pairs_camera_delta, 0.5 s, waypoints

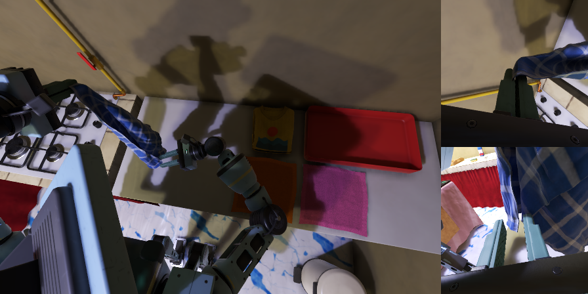R -214 52 757, -94 27 19, -18 -91 37, 23. L -323 -131 434, 19 -56 81, 0 82 57, 2. Base. Camera 898, -11 -35 -93

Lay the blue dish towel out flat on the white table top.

R: position x=+0 y=+0 z=+0 rotation rx=+0.0 ry=+0.0 rz=+0.1 grip=-14 | L: position x=+0 y=+0 z=+0 rotation rx=+0.0 ry=+0.2 rz=+0.0 grip=+2 | base forward=+0 left=+0 turn_left=+0.0
